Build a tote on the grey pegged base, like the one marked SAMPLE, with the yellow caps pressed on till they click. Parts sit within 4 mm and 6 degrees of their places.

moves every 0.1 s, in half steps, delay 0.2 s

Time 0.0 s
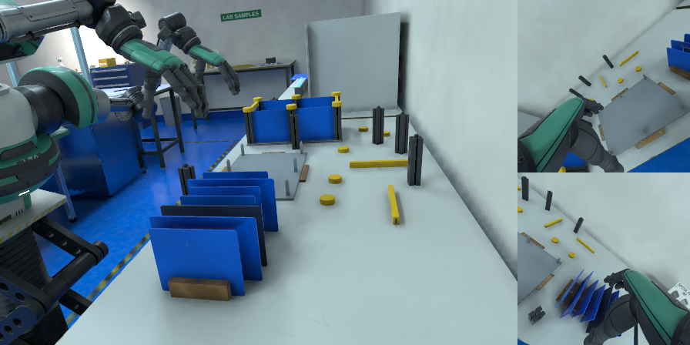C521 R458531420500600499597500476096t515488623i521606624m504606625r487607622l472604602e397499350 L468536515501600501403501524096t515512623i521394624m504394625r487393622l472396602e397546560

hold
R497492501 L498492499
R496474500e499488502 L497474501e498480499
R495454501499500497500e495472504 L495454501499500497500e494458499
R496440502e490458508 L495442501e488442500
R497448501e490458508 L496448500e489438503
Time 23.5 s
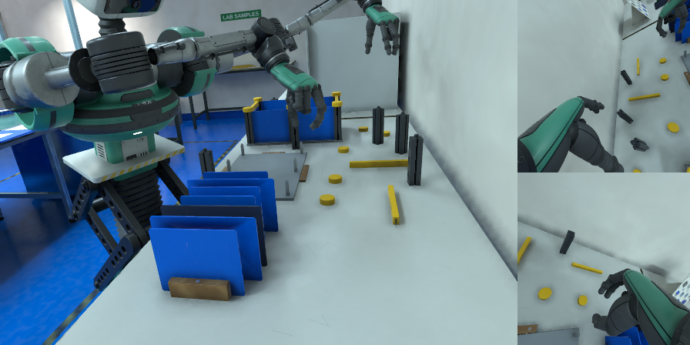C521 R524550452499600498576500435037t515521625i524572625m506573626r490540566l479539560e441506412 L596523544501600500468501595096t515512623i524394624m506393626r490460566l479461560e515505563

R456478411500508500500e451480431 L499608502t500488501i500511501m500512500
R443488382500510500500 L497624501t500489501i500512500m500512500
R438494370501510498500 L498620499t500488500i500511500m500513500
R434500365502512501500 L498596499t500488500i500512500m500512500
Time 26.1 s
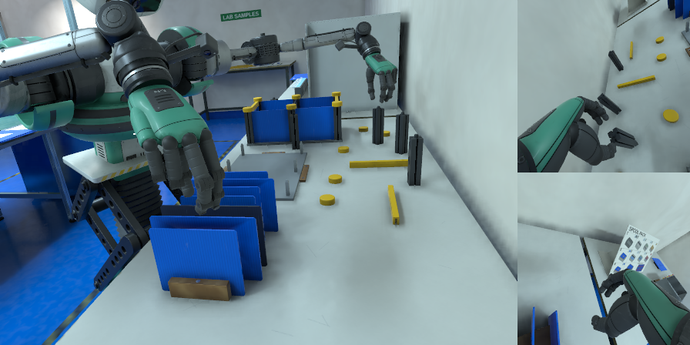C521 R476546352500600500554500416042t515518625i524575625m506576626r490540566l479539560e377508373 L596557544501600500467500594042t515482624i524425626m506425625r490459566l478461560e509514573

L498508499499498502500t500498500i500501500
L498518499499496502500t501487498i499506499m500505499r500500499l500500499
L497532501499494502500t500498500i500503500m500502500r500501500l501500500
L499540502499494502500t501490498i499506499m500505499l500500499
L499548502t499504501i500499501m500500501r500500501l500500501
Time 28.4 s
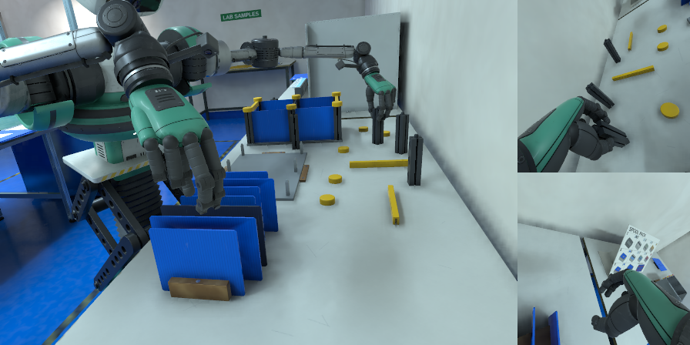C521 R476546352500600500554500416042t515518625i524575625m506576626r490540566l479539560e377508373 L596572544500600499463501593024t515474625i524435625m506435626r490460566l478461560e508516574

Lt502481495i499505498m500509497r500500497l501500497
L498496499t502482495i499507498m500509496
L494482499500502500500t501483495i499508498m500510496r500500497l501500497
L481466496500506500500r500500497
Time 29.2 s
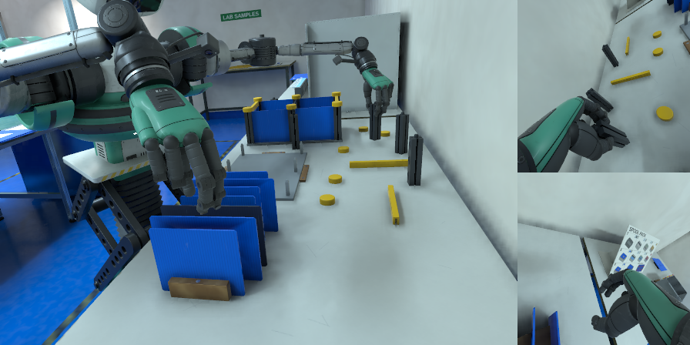C521 R477546352500600500554500416042t515518625i524575625m506576626r490540566l479539560e377508373 L589565542500600500470500595021t515471624i524435625m507436625r491460561l479461555e502513581

L362466473499536502500
L359470474499536502500
L360470472499536502500r499499498l500499498
L364474474499536502500
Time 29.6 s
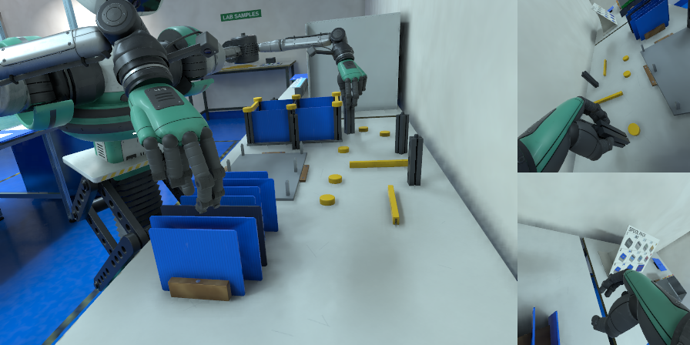C521 R476546352500600500554500416042t515518625i524575625m506576626r490540566l479539560e377508373 L563558537500600499492501600021t515471624i524435625m507436625r491460558l479460553e485511592

L374486476499534502500
L393498480498530503500r500498499l500499499
L427510486498520503500
L460514492499512502500
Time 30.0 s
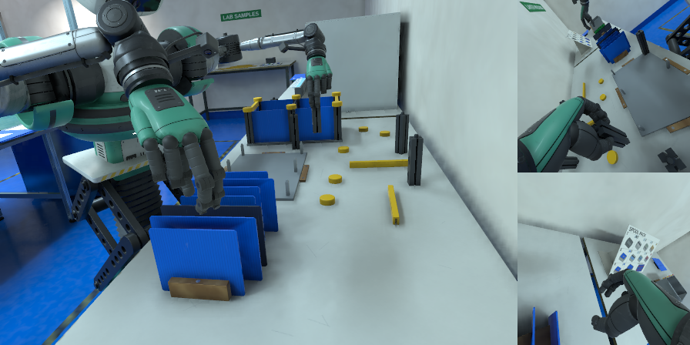C521 R476546352500600500554500416042t515518625i524575625m506576626r490540566l479539560e377508373 L536554532501600499516501599021t515471624i524435625m507436625r490459557l478459551e472510598

L485510498
L496504500
hold
hold
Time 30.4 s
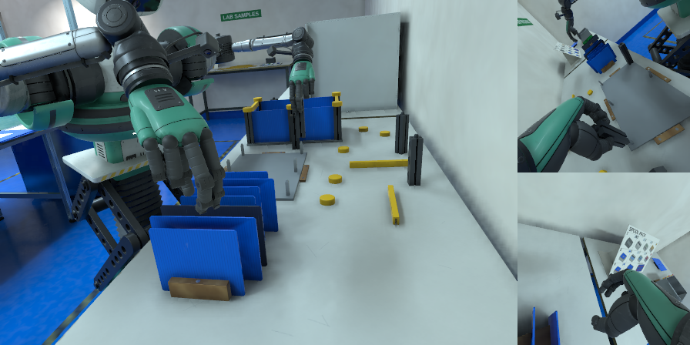C521 R476546352500600500554500416042t515518625i524575625m506576626r490540566l479539560e377508373 L529556530500600499523501597021t515471624i524435625m507436625r490457556l478458551e469510598

L499504502499500502500
L499510502499502502500
L498518503500504500500
L496522502500504500500
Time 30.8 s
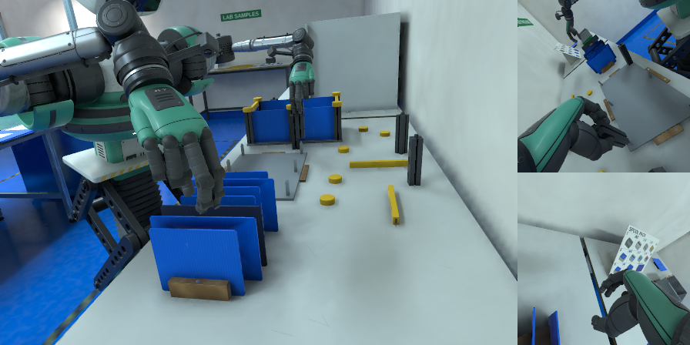C521 R476546352500600500554500416042t515518625i524575625m506576626r490540566l479539560e377508373 L529557530499600498524502597021t515471624i524435625m507436625r490457556l478458551e469510598

L496526502e500508500
L499530502
L500536500
L500540500
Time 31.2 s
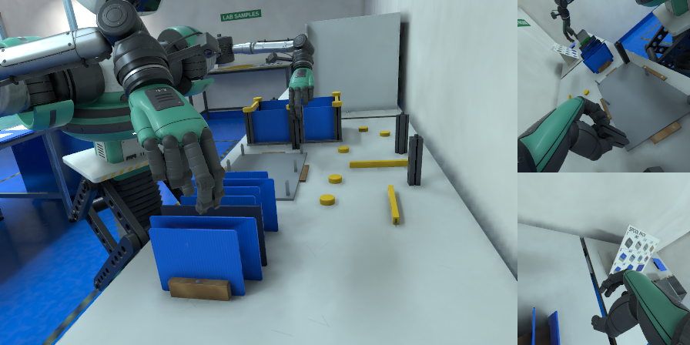C521 R476546352500600500554500416042t515518625i524575625m506576626r490540566l479539560e377508373 L528563531499600498525502597021t515471624i524435625m507436625r490457556l478458551e469511598

L500536500
L499528502
L497514501
L498504499
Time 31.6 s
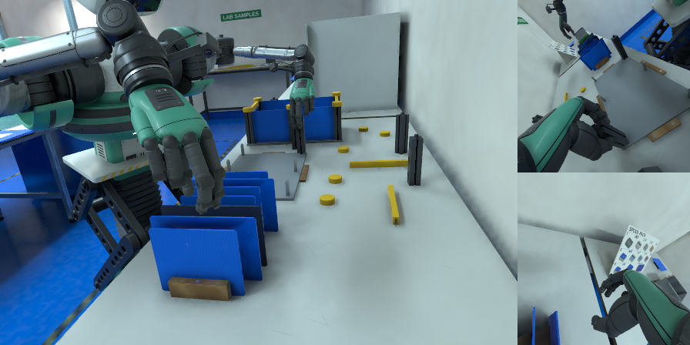C521 R476546352500600500554500416042t515518625i524575625m506576626r490540566l479539560e377508373 L528570531499600498525502597021t515471624i524435625m507436625r490457556l478458551e470511598

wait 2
Lt500488497i500505499m499508497
L500498500t500496499i500502500m500503499
L500496500t500501500i500499500m500499500
L500496500t500501500i500499500
Lt500501500i500498500m500498500
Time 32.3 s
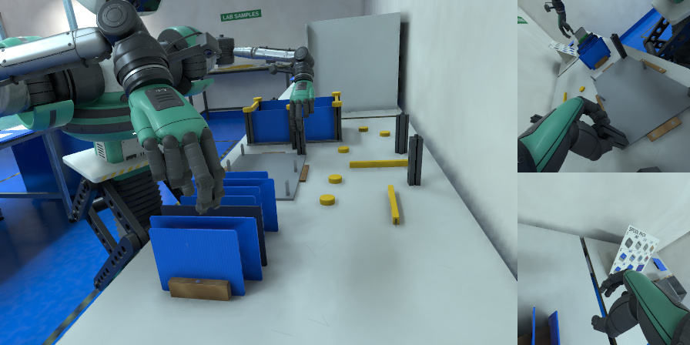C521 R476546352500600500554500416042t515518625i524575625m506576626r490540566l479539560e377508373 L528571531499600498525502597023t515473624i524434625m506435625r490457556l478458551e470511598

Lt500502500i500497500m500498500
Lt500505500i500494500m500493500r500501501l500501501
Li500495500m500494500r500503503
Li500497500r500502506l501502505
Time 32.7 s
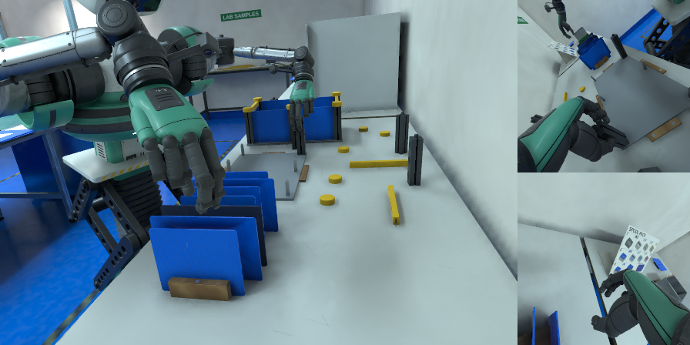C521 R476546352500600500554500416042t515518625i524575625m506576626r490540566l479539560e377508373 L528570531499600498525502597029t515475624i524431625m506432626r490458556l478458551e470511598

Lm500499500l500501504
L500492500l501501506
L500476500r500500502
L499452502500502500500r500500502l501501504
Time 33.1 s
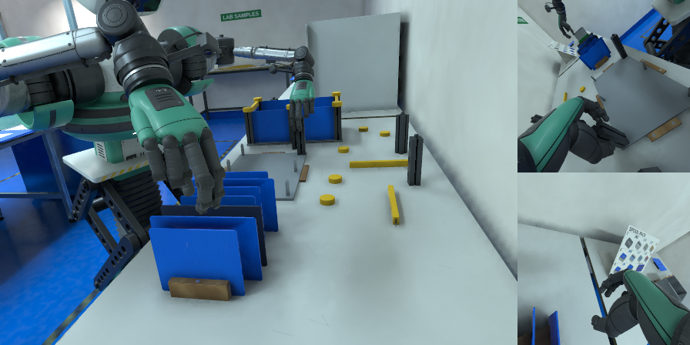C521 R476546352500600500554500416042t515518625i524575625m506576626r490540566l479539560e377508373 L528570531499600498525502597036t515478624i524428625m507427626r490460562l478460556e470511598

L499418502r500500502l500500502
L500400504500508500500r500500502l500500501
L500410512500522500500r500500502
L500436519500538500500t500503500i500497500m500497500
